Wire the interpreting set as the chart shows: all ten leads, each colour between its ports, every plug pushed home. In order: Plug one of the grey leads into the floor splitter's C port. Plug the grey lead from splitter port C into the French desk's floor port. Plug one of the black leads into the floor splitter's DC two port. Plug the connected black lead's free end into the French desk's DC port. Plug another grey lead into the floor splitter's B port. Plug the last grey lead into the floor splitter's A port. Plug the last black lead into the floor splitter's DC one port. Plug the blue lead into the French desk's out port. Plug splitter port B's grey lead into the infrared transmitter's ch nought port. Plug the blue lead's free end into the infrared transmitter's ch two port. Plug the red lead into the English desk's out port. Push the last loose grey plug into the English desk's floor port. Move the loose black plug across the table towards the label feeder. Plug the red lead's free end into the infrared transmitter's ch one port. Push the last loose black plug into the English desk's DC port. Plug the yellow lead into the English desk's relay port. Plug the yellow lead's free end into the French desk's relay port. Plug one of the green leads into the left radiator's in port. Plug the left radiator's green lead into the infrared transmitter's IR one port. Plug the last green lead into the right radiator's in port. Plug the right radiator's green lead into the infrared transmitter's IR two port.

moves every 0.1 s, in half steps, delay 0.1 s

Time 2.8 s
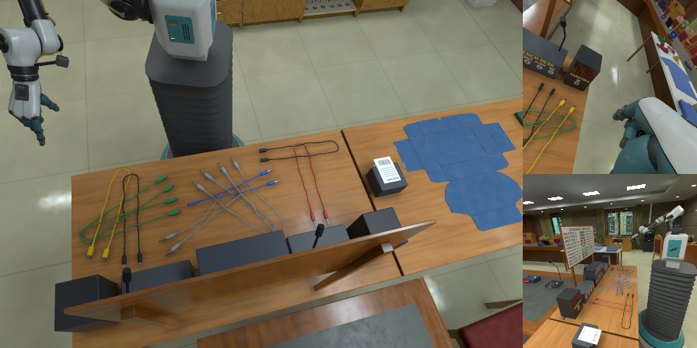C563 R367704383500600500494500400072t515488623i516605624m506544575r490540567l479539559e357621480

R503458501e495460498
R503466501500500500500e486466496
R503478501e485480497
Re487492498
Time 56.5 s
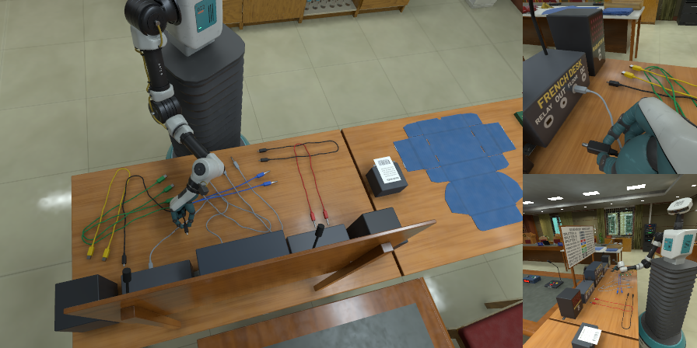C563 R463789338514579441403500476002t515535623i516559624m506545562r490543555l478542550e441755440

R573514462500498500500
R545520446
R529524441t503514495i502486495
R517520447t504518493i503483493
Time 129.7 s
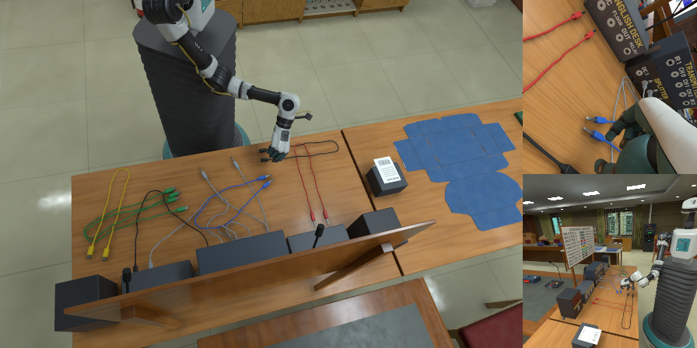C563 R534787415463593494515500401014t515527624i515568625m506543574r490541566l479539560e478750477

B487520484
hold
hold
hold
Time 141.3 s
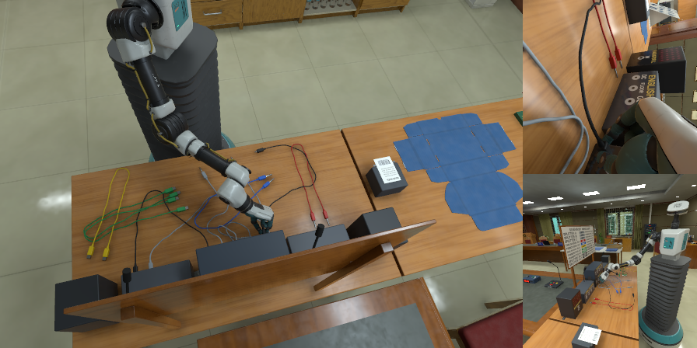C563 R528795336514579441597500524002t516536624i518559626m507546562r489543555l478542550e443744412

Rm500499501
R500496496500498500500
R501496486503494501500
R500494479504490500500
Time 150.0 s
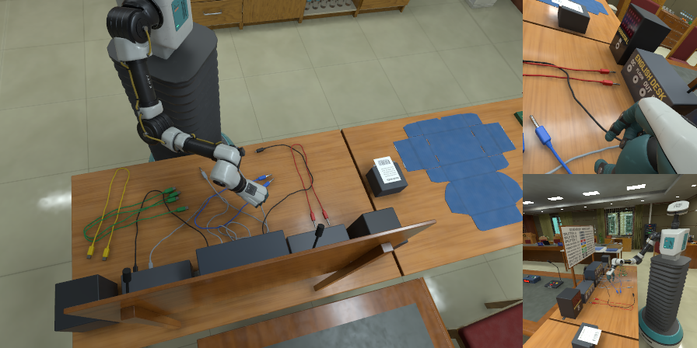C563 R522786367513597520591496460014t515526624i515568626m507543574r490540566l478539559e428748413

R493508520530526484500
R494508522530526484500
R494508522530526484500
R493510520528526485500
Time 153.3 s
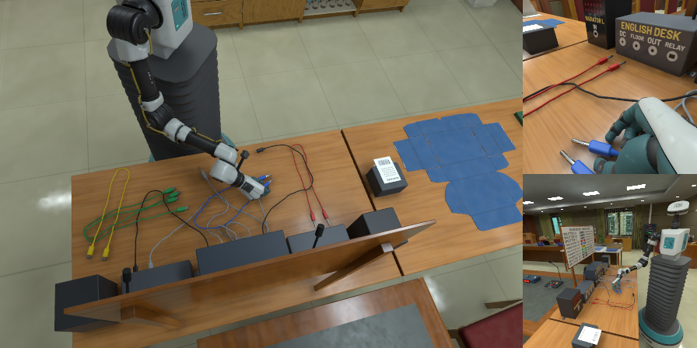C563 R530805386545579542569500427012t516527625i515567625m507543574r490540566l478539559e427756430

Ri500496500
Rt499507499i500495500
Rt499507499i501493500
Rt499506499i501495500
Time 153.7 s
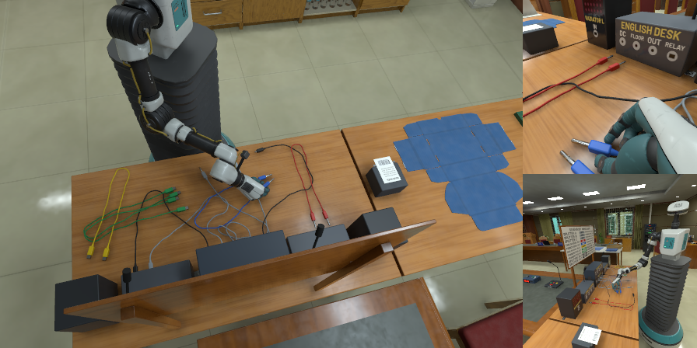C563 R530805386545579542569500427004t516534625i515562626m507543574r490540566l478539559e427756430

Ri501494500
Rt499504498i500495498m500500499r500500499
Rt500509497i501490496m500500497r500500497l501500498
Rt500513496i502487495
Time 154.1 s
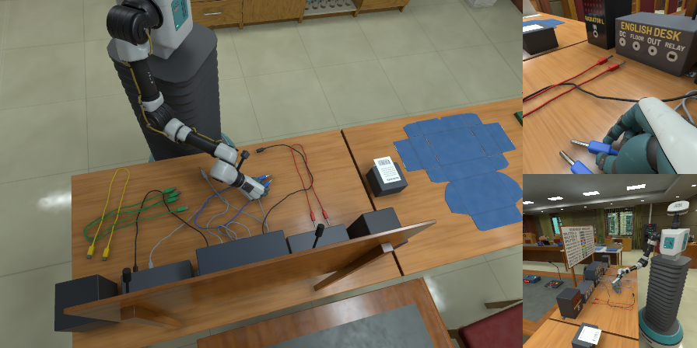C563 R530805386545579542569500427002t516534624i516559626m507543573r490540565l479539559e427756430

Rm500500497r500500497l501501497
Rm500500497r500500497
Rm500500497r500500497l500500498
Rm500500497r500500497l500500498
hold
R501488502t501519493i503482493m500500497r500501497l500501498
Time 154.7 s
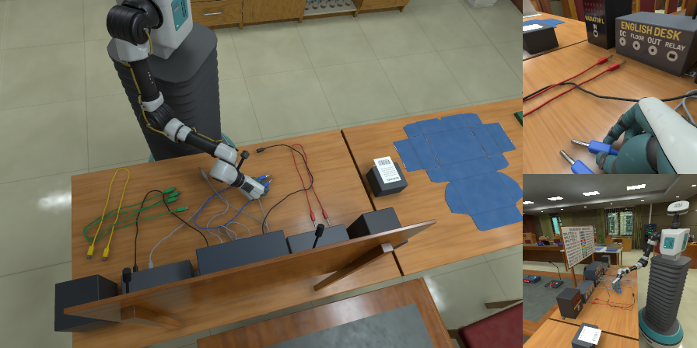C563 R530805386545579542569500427001t516535624i516559625m507544568r490540560l479540555e427756430

R501466502t502522491i504479491m500500497l500501498
R498442501498502501500t502519493i504481493m500500497r500501498l500501498
R490424499498506501500t501512496i502487496m500500497r500501498l500501498
R475430491500514500500t501509497i499489496m500501498
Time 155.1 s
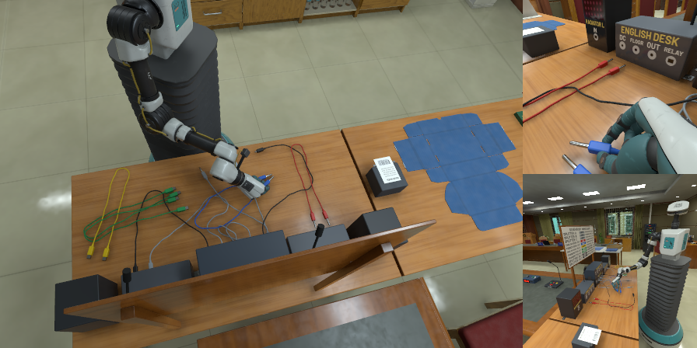C563 R530799386545579542568500427000t516536624i519559626m507544565r490541558l478541552e425756430

R455448481502526499500m500501498r499501499
R440472474500536500500t502512496i501486495m500501499r499501499
R434486470500542500500t503515495i503485495
R431492469499544498500t503518494i503483494r500501499
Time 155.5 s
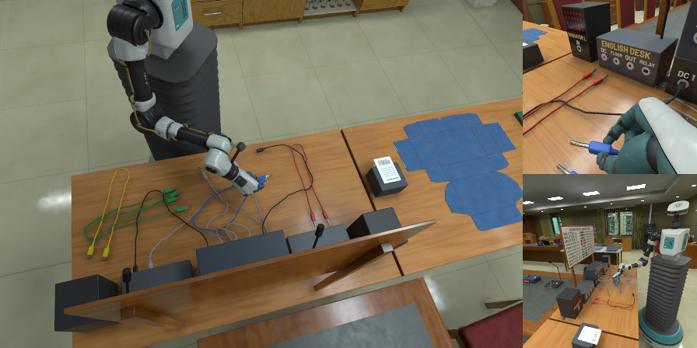C563 R522791381552579533554500416002t516535624i516559625m507545563r490542556l478542551e414757431

R431496469499544498500t503520493i503481493
R434498470500542500500t503521492i503479491
R434496470500542500500t503522491i504477490
R433496468500544500500
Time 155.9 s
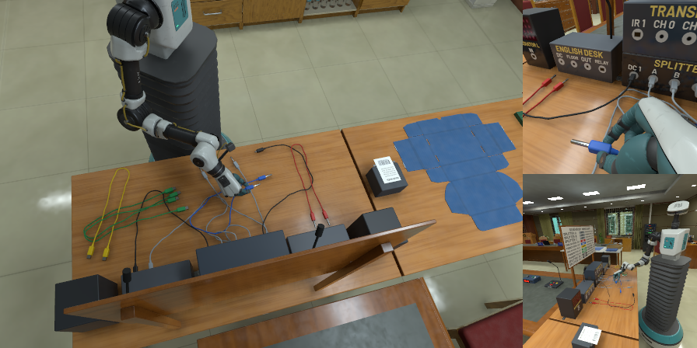C563 R507790374560579515525500403001t516536624i516559626m507545563r490543556l478542551e403756433

R433496468500544500500
R434498468500544500500
R435496469500544500500
R435496469499544498500
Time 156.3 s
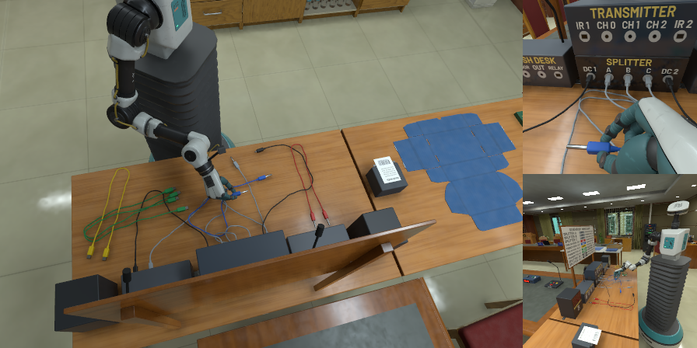C563 R494790367562579498497500400000t516537624i520559626m507545563r490543556l478542551e396754433

R435496469499544498500
R435498469500544500500t505521491i500476489
R437496468500544500500
R437496468500544500500
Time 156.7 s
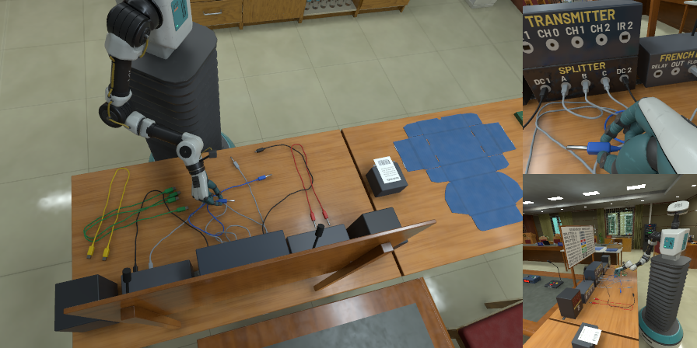C563 R483789361560578483472500404001t516536624i517559626m507545563r490543556l478542551e391752432

R437496468500544500500i504478491
R437498468499542503500
R437496468499542503500
R437496468500544500500t500517494i501480492
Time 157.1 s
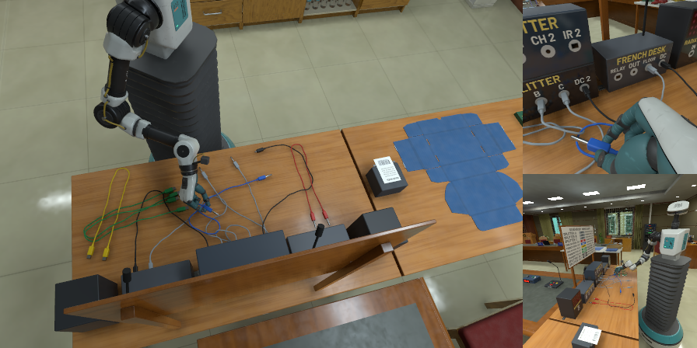C563 R469789353551578465444500417000t519537624i520559626m507545563r490543556l478542551e388750429

R437496468500544500500t500515495i499481492
R437496468500544500500t500513496i499483494
R439496467498544501500t501511496i500487495
R439496467500544500500t501515495i503486495
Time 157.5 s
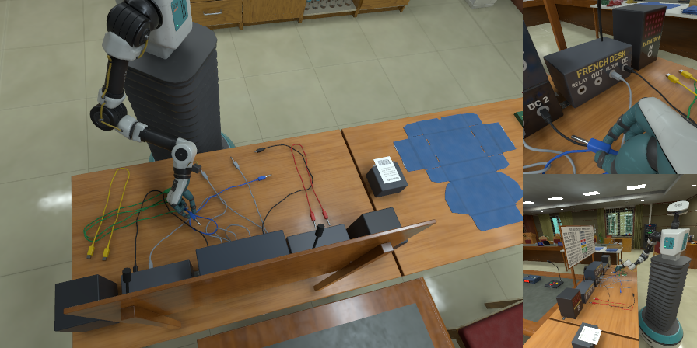C563 R456789346540578452423500436001t519535624i516559626m507545563r490543556l478542551e387748424

R438496466500544500500t500510497i501490497
R440496465501544502500t499510497
R440496462499544503500
R447502454501540502500t499511497i502488496
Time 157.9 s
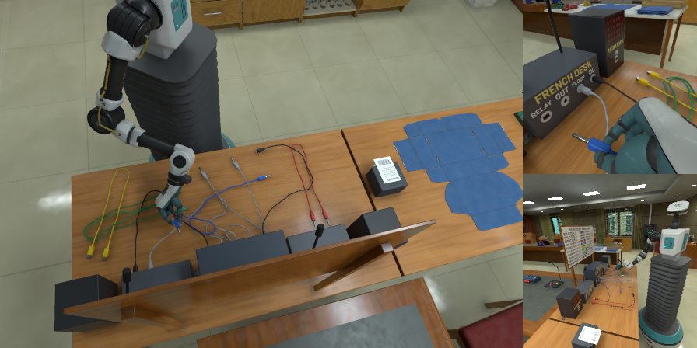C563 R446788340527578443409500458002t519535624i516559626m507545563r490543556l478542551e388745418

R458510441500536500500t499510497i502489496
R477518433500526500500t498510497
R497522431t498511497i502488496
R509522438t498513495i502486495
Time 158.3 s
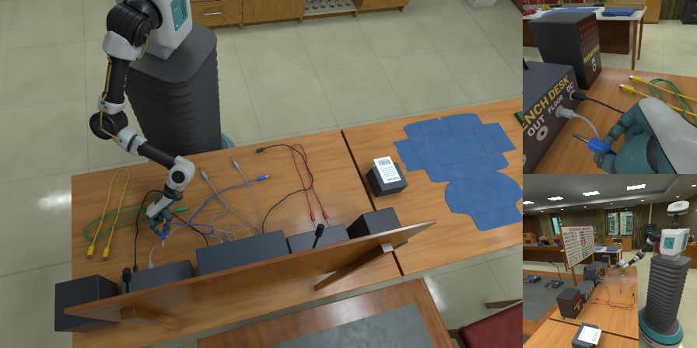C563 R438791328514578439403500477002t519535624i516559626m507545563r490543556l478542551e395744412

R513520449t499516494i503484494
R511514466t499518493i503482493
Rt499520493i504479492
R504498498t498517494i503481493
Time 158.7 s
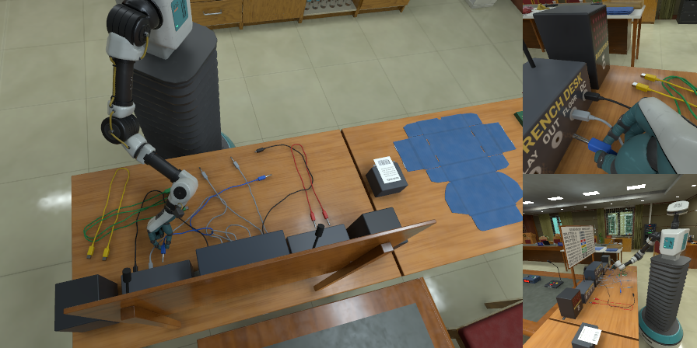C563 R440795319514578439402500478001t519536624i516559626m507545563r490543556l478542551e403745410

Rt497510497i501488496
Rt497509497i500489496
hold
Rt499510497
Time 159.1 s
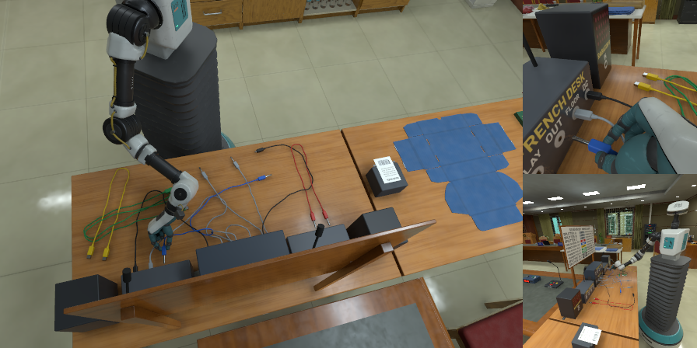C563 R440795319514578439402500478002t517535624i516559626m507545563r490543556l478542551e403745410

hold
R503496501
hold
hold
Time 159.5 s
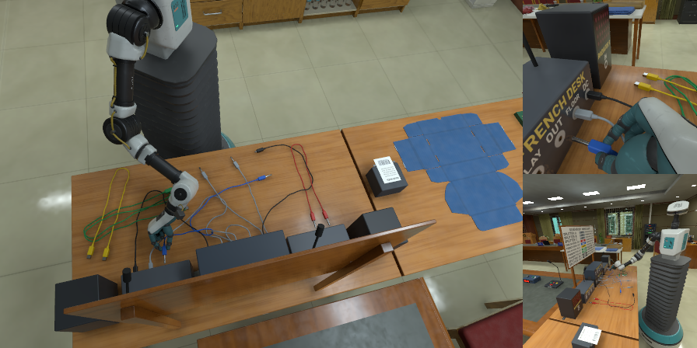C563 R440795319514578439403500478002t517535625i516559626m507545563r490543556l478542551e403745410

hold
R502494495505498502500
R502492487511496503500
R504490482515494503500
R503492485516494505500
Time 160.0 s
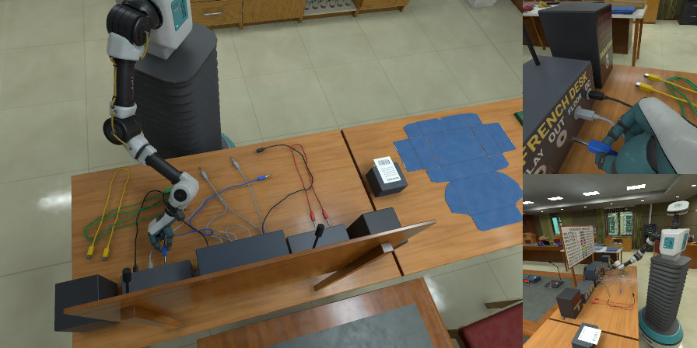C563 R441795317514581444403500476002t517535625i516559626m507545563r490543556l478542551e404744408

R504494486511496503500
R504496486505498502500
R505496488
R503496489
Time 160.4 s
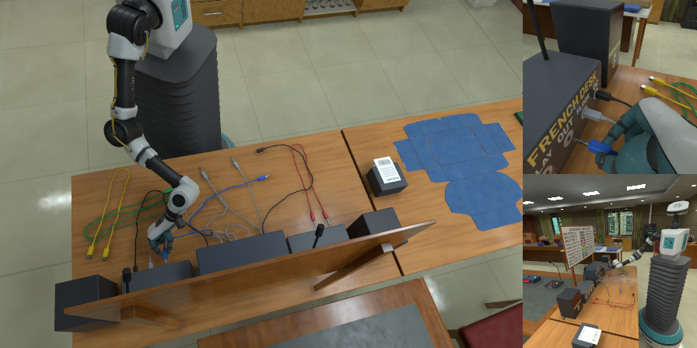C563 R441795314514584448403500474002t517535625i516559626m507545563r490543556l478542551e406743405

hold
R502496495t500513496i502487496
Rt502515495i503485495
Rt502518494i503483493
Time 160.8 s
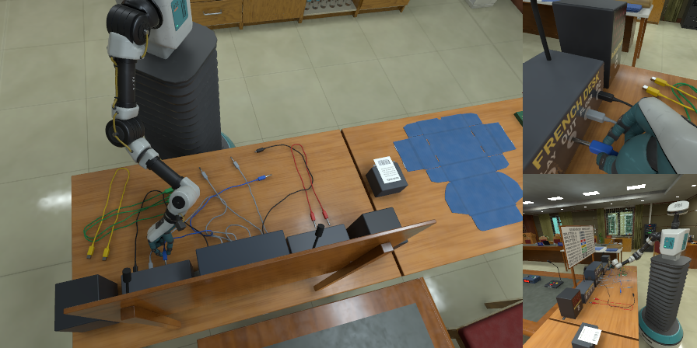C563 R441794314514585449403500474002t515535624i516559626m507545563r490543556l478542551e407743405

Rt503520493i504481492
R503496501t503523491i504478490
R499496507
R498496513t503523491
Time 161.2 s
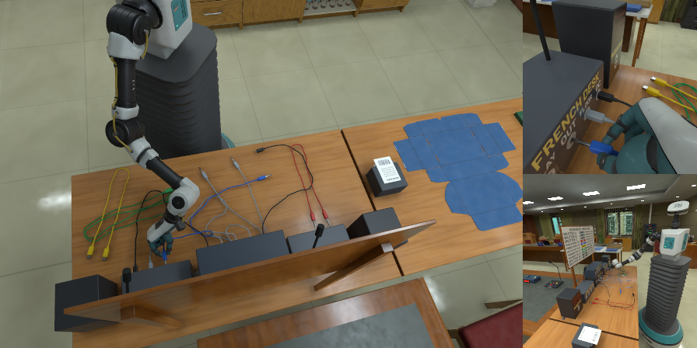C563 R441794314514584448403500474001t515535624i516558625m507545563r490543556l478542551e406743405

R494496519t503520493i503482493
R496494518t502513496i502488496
Rt502511497i502491497
R500496504
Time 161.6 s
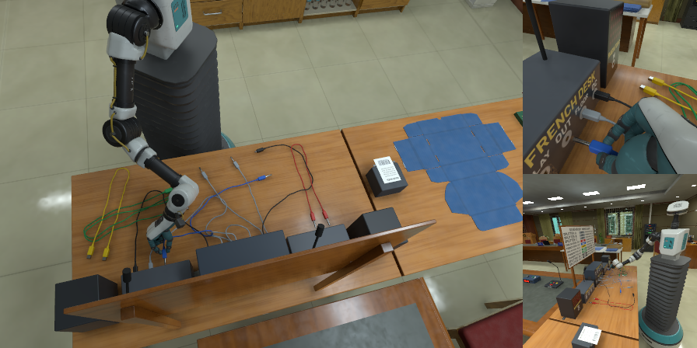C563 R440794316514584448403500474002t516535625i516559625m507545563r490543556l478542551e404743406

hold
Ri501489496
hold
R503496501496496500500
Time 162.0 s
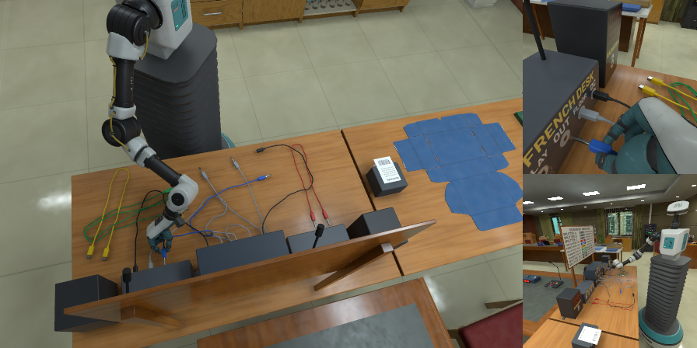C563 R440794316514584448403500474002t517535625i516559625m507545563r490543556l478542551e404743406

R504496500493492499500
R504496500490490499500
R504496498492490498500
R504496495494492497500
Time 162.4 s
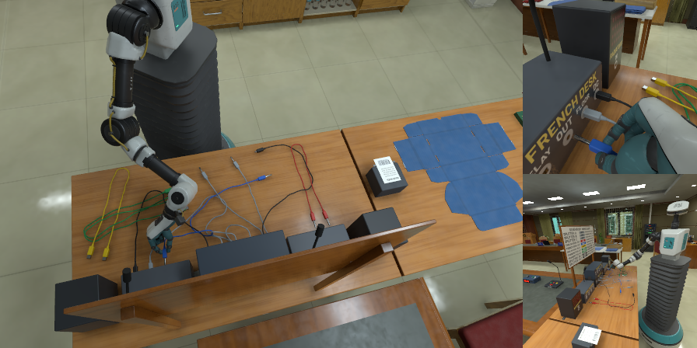C563 R441794316518582445405500469002t517535625i516559625m507545563r490543556l478542551e402743407

R504496491
R503496489
R503496489
hold
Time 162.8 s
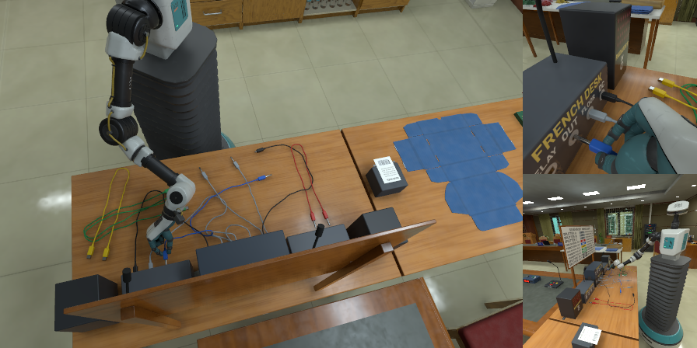C563 R442794314520581444406500467002t517535625i516559625m507545563r490543556l478542551e402743407

hold
R503496501
Rt500511496i502490497
hold
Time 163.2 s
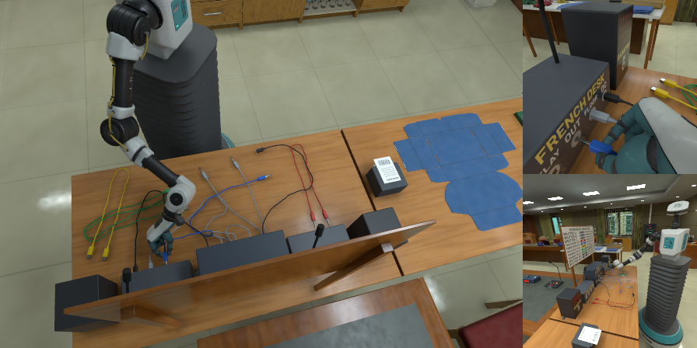C563 R442794313520581444406500467002t517535625i516559625m507545563r490543556l478542551e403743406

hold
hold
hold
R503496496t499515495i502484494
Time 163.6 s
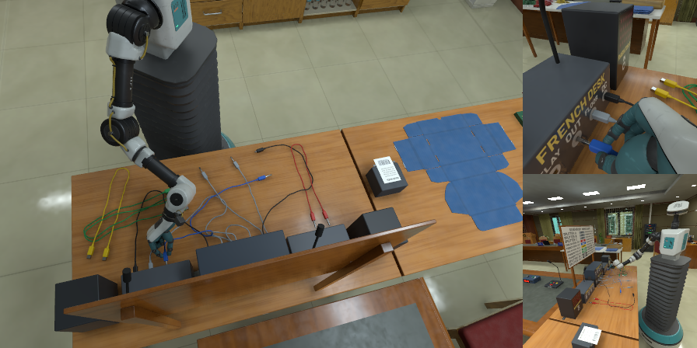C563 R442794313520581444406500467002t517535624i516559626m507545563r490543556l478542551e403743406

R506496490t500517494i503482493
R507494485t500518494
R510496485i503482493
R513492482t502521492i504478491
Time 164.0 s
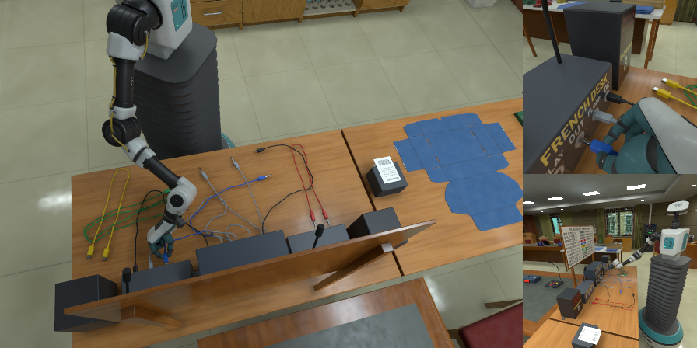C563 R442794312519581445405500467001t516536624i516559626m507545563r490543556l478542551e405743406

R514494479t504525489i505474488
R513494474t506528487i506471486
R514496472t508532485i507468483
R516494471t507535482i507465480
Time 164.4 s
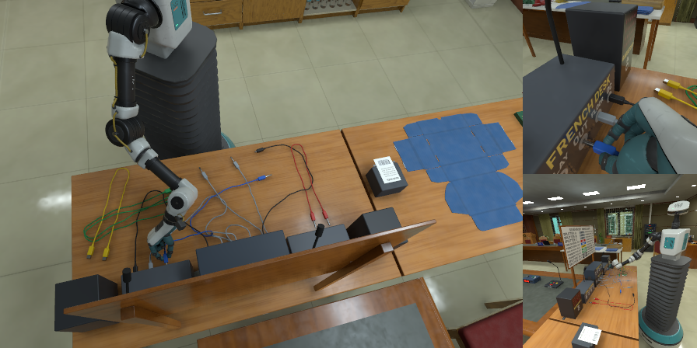C563 R443794310519581445405500468001t512536624i516559625m507545563r490543556l478542551e409742405

R515494473t507536481i508463479
hold
R514492483497498499500
hold
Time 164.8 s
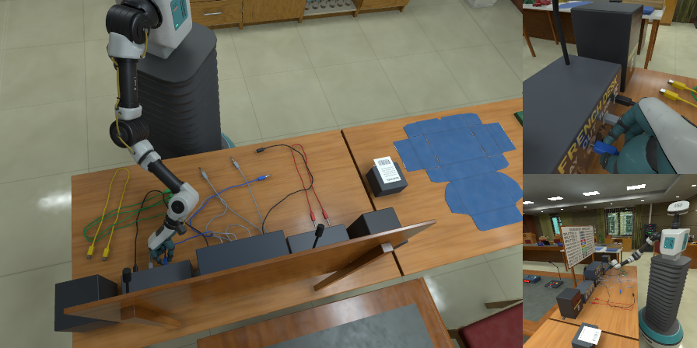C563 R444794306518581445405500468000t511537623i516559625m507545563r490543556l478542551e411742404

hold
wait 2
R512490489
R513490486
hold
